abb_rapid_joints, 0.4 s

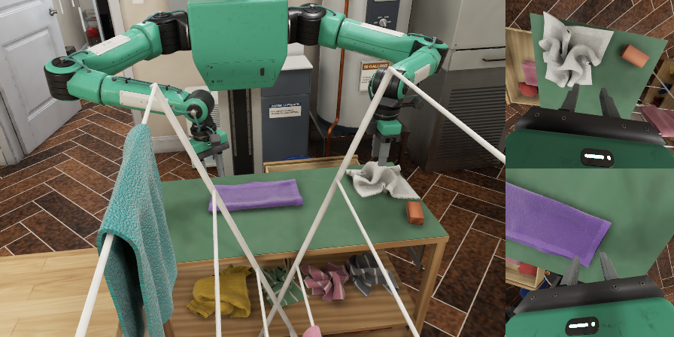R joints 85 39 -98 113 79 -75 46, 526 -118 916, 7 9 -99, 50 -87 -4, 39. L joints 72 57 -71 102 -99 95 132, 581 337 965, 1 -1 -100, 100 -2 1, 41. Torso joints 652. Base. Camera 1498 -81 1531, -85 7 -53, 10 99 -4
T_ROB_R: MoveAbsJ [85.3,38.8,-98.1,112.9,79.4,-75.2,46.0], vmax, fine, tool0;
T_ROB_R: g_MoveTo 39.5;
T_ROB_L: MoveAbsJ [71.6,57.1,-71.0,102.4,-99.1,94.7,132.2], vmax, fine, tool0;
T_ROB_L: g_MoveTo 40.5;
Set_torso [652.4];
Set_base [0.0,0.0,0.0];

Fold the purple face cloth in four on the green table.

T_ROB_R: MoveAbsJ [84.8,38.3,-98.1,110.5,81.5,-74.4,56.4], vmax, fine, tool0;
T_ROB_L: MoveAbsJ [71.6,59.0,-70.6,96.7,-98.1,95.1,124.8], vmax, fine, tool0;
Set_torso [650.4];
